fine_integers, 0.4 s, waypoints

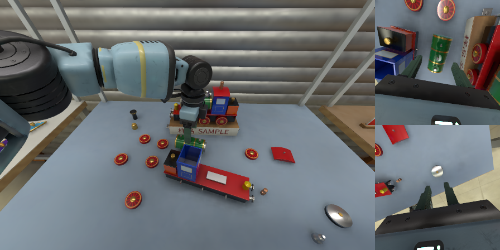R 342 -418 179, 0 1 -100, -26 -97 -1, 32. L 553 5 101, -7 2 -100, 97 -25 -7, 74. Base. Camera 224 4 446, 73 3 -69, 4 -100 0
34178,-41777,17909,-31064,4142,-42,3233,55267,456,10144,-24340,-18859,646,7361,0,0,0

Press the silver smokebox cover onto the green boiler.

34161,-41794,17900,-31051,4273,-19,3234,55233,474,8606,-24373,-18831,624,7361,18,17,0
